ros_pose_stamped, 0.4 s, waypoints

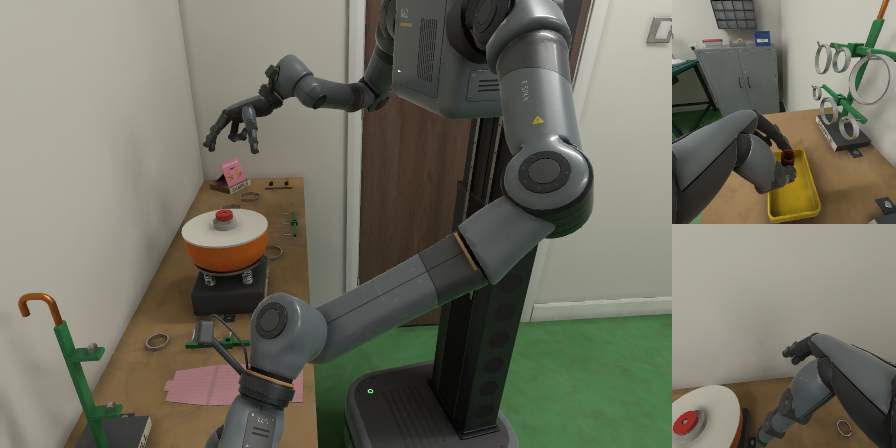R 496 -175 294, 32 48 -82, 83 -56 0, 96, tips 17 -13 122, 29 106 123, 6 107 125, -13 40 66. L 585 524 84, 56 -2 -83, -3 -100 0, 7, tips 16 -30 123, 25 -61 124, 6 -45 63, -14 -42 56. Base. Camera 505 837 579, -22 -87 -44, -97 25 0
right_pose: {position: {x: 0.4958, y: -0.1752, z: 0.2937}, orientation: {x: -0.840, y: -0.449, z: -0.267, w: 0.145}}
right_gripper: {position: 0.0960}
right_thumb: {thumb_x: 0.0172, thumb_y: -0.0128, thumb_z: 0.1219}
right_index: {index_x: 0.0291, index_y: 0.1063, index_z: 0.1234}
right_middle: {middle_x: 0.0056, middle_y: 0.1070, middle_z: 0.1249}
right_ring: {ring_x: -0.0131, ring_y: 0.0401, ring_z: 0.0664}
left_pose: {position: {x: 0.5851, y: 0.5239, z: 0.0843}, orientation: {x: 0.955, y: -0.012, z: 0.296, w: 0.005}}
left_gripper: {position: 0.0065}
left_thumb: {thumb_x: 0.0164, thumb_y: -0.0299, thumb_z: 0.1229}
left_index: {index_x: 0.0248, index_y: -0.0610, index_z: 0.1243}
left_middle: {middle_x: 0.0056, middle_y: -0.0449, middle_z: 0.0635}
left_ring: {ring_x: -0.0135, ring_y: -0.0425, ring_z: 0.0561}
base: {forward: 0.0000, left: 0.0000, turn_left: 0.000}

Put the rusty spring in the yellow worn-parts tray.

right_pose: {position: {x: 0.4951, y: -0.1759, z: 0.2943}, orientation: {x: -0.840, y: -0.448, z: -0.268, w: 0.145}}
right_thumb: {thumb_x: 0.0169, thumb_y: -0.0123, thumb_z: 0.1219}
right_index: {index_x: 0.0287, index_y: 0.1059, index_z: 0.1232}
right_middle: {middle_x: 0.0056, middle_y: 0.1072, middle_z: 0.1249}
right_ring: {ring_x: -0.0133, ring_y: 0.0398, ring_z: 0.0663}
left_pose: {position: {x: 0.5880, y: 0.5273, z: 0.0803}, orientation: {x: 0.955, y: -0.009, z: 0.297, w: 0.003}}
left_gripper: {position: 0.0000}
left_thumb: {thumb_x: 0.0188, thumb_y: -0.0389, thumb_z: 0.1208}
left_index: {index_x: 0.0238, index_y: -0.0520, index_z: 0.1213}
left_ring: {ring_x: -0.0133, ring_y: -0.0416, ring_z: 0.0567}
